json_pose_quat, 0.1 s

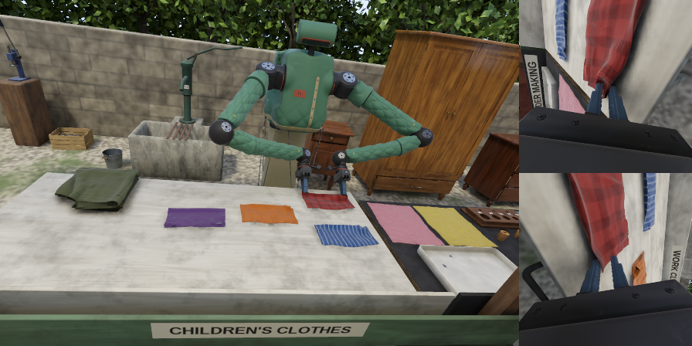R 545 -16 827, 76 1 -65, 65 0 76, 20. L 546 203 827, 77 0 -64, -64 0 -77, 13. Base. Camera 1697 -454 1565, -86 14 -48, 9 99 12
{"right": {"position": [0.545, -0.016, 0.827], "rotation": [0.296, 0.641, 0.643, 0.299], "gripper": 0.020}, "left": {"position": [0.546, 0.203, 0.827], "rotation": [0.300, -0.641, 0.641, -0.297], "gripper": 0.013}, "base": [0.000, 0.000, 0.000]}

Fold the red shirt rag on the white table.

{"right": {"rotation": [0.296, 0.640, 0.642, 0.299]}, "left": {"position": [0.546, 0.203, 0.828], "gripper": 0.020}}
